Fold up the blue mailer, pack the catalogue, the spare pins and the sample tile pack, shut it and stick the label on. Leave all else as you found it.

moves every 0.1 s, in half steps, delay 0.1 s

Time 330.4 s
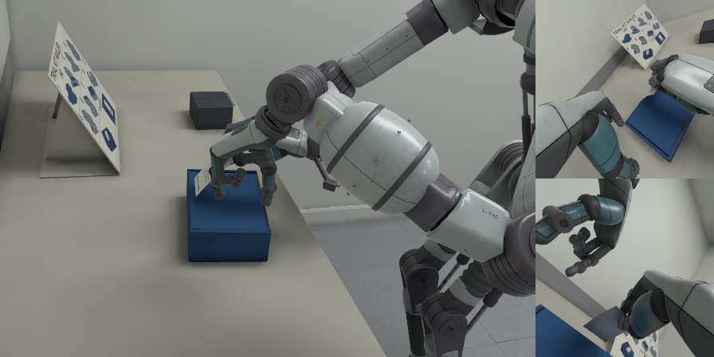C530 R495648523421559517439421492000t522550653i530566655m506567654e559645632 L504647483514599499594486470048t521489653i521395655m509446593e616628429

hold
hold
hold
R498502499
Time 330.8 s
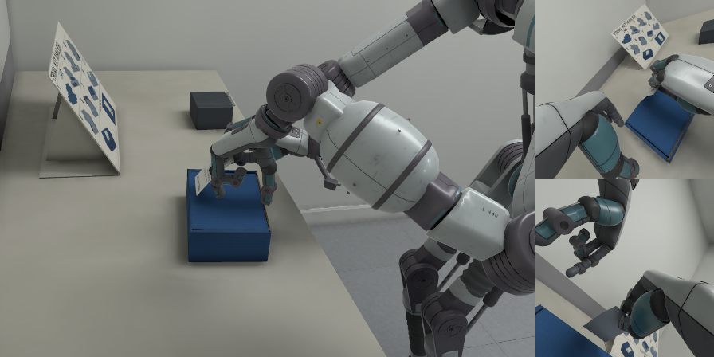C530 R495647524421559516439421492000t522550653i530566655m506567654e559645633 L504647483514599499594486470048t521489653i521395655m509446593e616628429

hold
hold
R500500500
hold
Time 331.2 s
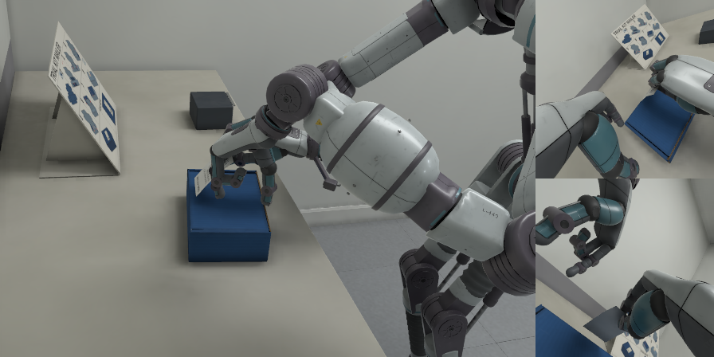C530 R495648524421559516439421492000t522550653i530566655m506567654e559645633 L504647483514599499594486470048t521489653i521395655m509446593e616628429

R502502499
R508512502
R515524507
R519532508
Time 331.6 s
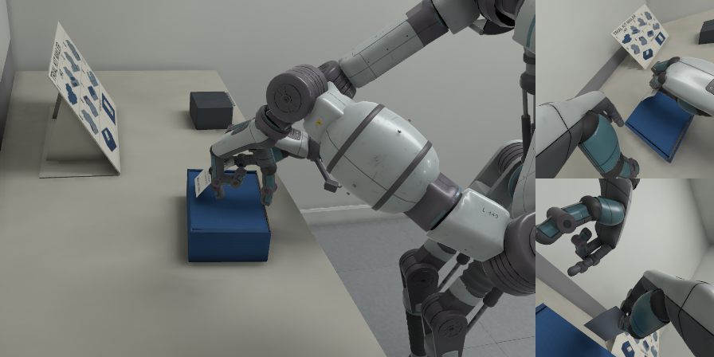C530 R496650524421559516439421492000t522550653i530566655m506567654e560647633 L504647483514599499594486470048t521489653i521395655m509446593e616628429

R521532506e513512506
R522530503e511510503
R520528502e512510502
R518532501e514514502
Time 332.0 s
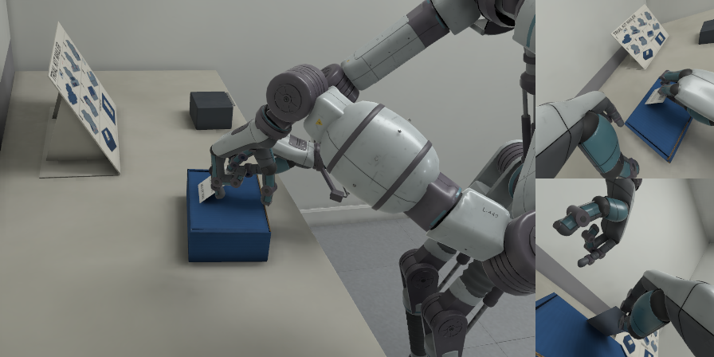C530 R501656525421559516439421492000t522550653i530566655m506567654e563649634 L504647483514599499594486470048t521489653i521395655m509446593e616628429

R518534501e514514502
R516534503e514514502
R512530502e512510502
R508522502
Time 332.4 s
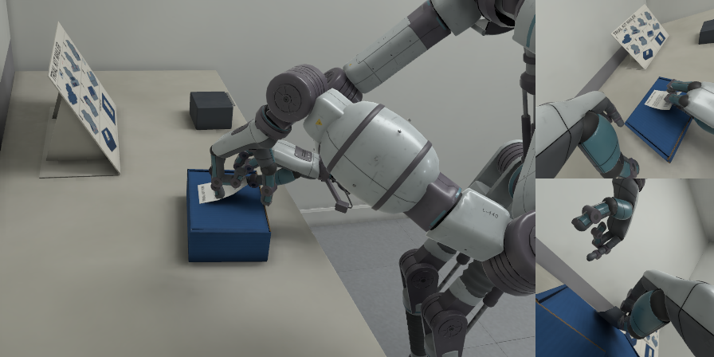C530 R504663525421559516439421492000t522550653i530566655m506567654e566652635 L504647483514599499594486470048t521489653i521395655m509446593e616628429

hold
hold
hold
hold
